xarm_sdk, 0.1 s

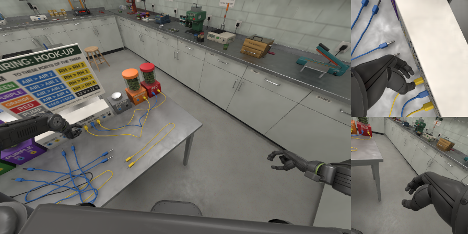R 329 -397 140, 3 37 -93, 100 -9 0, 21, tips 12 23 104, 20 57 105, 5 56 105, -8 33 56, -18 33 51. L 484 602 70, 73 -14 -66, 55 -45 70, 15, tips 9 -26 103, 19 -53 105, 4 -53 105, -8 -36 47, -18 -35 43. Base. Head 4 50. Camera 131 6 650, 64 4 -77, 7 -100 0
right.set_servo_cartesian([329.1, -397.5, 140.3, -179.9, -22.0, 84.6])
right.set_gripper_position(222)
right.move_thumb(12.1, 22.7, 104.1)
right.move_index(19.5, 56.5, 105.0)
right.move_middle(5.2, 56.1, 104.9)
right.move_ring(-8.2, 33.5, 55.6)
right.move_little(-18.2, 32.5, 50.5)
left.set_servo_cartesian([483.6, 601.7, 70.3, 133.3, -14.7, 65.5])
left.set_gripper_position(158)
left.move_thumb(9.2, -25.7, 102.6)
left.move_index(19.5, -53.0, 104.8)
left.move_middle(4.0, -53.4, 104.7)
left.move_ring(-8.2, -35.9, 46.9)
left.move_little(-18.3, -34.7, 42.5)
base.move(0.0, 0.0, 0.0)
head.move(3.9, 50.0)

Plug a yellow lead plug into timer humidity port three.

right.set_servo_cartesian([327.6, -397.4, 140.9, -180.0, -22.0, 84.6])
right.set_gripper_position(221)
right.move_thumb(12.2, 22.7, 104.1)
right.move_middle(5.2, 56.9, 105.1)
right.move_ring(-8.2, 33.4, 55.5)
right.move_little(-18.0, 32.5, 50.5)
left.set_servo_cartesian([437.5, 575.4, 118.1, 136.0, -15.7, 55.7])
left.set_gripper_position(231)
left.move_thumb(10.9, -22.0, 103.5)
left.move_index(19.4, -55.5, 105.1)
left.move_middle(5.0, -57.2, 104.7)
left.move_ring(-8.2, -34.4, 51.6)
left.move_little(-17.8, -33.2, 46.6)
base.move(-0.1, 0.1, 0.0)
